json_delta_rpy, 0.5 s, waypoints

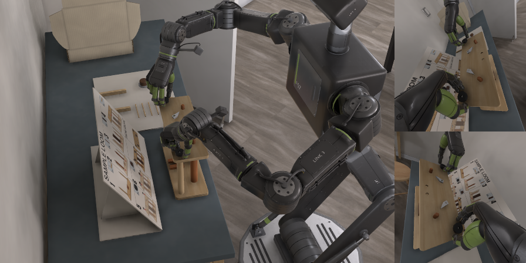R 484 -248 203, -1 0 -100, 69 73 -1, 31, tips 15 24 124, 24 70 125, 6 70 125, -10 40 66, -21 39 60. L 498 7 204, 1 1 -100, -37 93 0, 32, tips 15 -23 124, 24 -70 125, 6 -70 125, -10 -40 66, -21 -39 59. Base. Camera 779 1195 1410, -20 -71 -68, -96 28 0

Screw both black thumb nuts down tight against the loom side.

{"right": {"position": {"x": 1.0, "y": -0.1, "z": 0.2}, "rotation": {"roll": 0.6, "pitch": -0.4, "yaw": 46.8}, "grip": 0.23, "thumb": {"thumb_x": 0.0, "thumb_y": 5.0, "thumb_z": 0.0}, "index": {"index_x": 0.0, "index_y": -4.0, "index_z": 0.0}, "middle": {"middle_x": 0.0, "middle_y": -4.0, "middle_z": 0.0}, "ring": {"ring_x": 0.0, "ring_y": 0.0, "ring_z": 0.1}, "little": {"little_x": 0.2, "little_y": 0.0, "little_z": 0.1}}, "left": {"position": {"x": 0.9, "y": -0.9, "z": 0.1}, "rotation": {"roll": -0.6, "pitch": 0.1, "yaw": 43.0}, "grip": 0.18, "thumb": {"thumb_x": 0.0, "thumb_y": -10.0, "thumb_z": 0.0}, "index": {"index_x": 0.0, "index_y": 9.0, "index_z": 0.0}, "middle": {"middle_x": 0.0, "middle_y": 5.0, "middle_z": 0.0}, "little": {"little_x": 0.6, "little_y": -0.1, "little_z": -0.4}}}
